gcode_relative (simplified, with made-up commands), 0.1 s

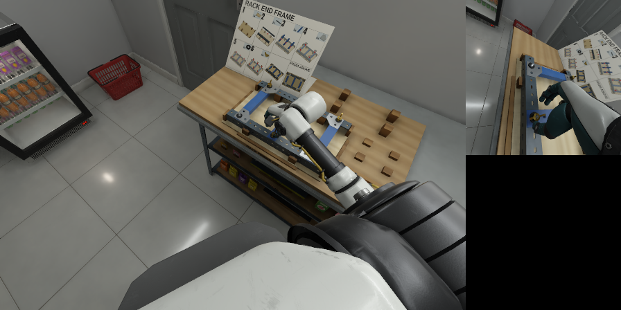R 439 -386 102, 0 -1 -100, 100 -7 0, 44, tips 15 17 124, 24 76 126, 6 76 125, -10 41 66, -21 39 59. Base. Head -26 57. Camera 54 -35 709, 48 -23 -84, -44 -90 0

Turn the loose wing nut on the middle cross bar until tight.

G91 G1 X0.1 Y0.1 Z-0.4 A0.1 B0.0 C0.0 S43.8
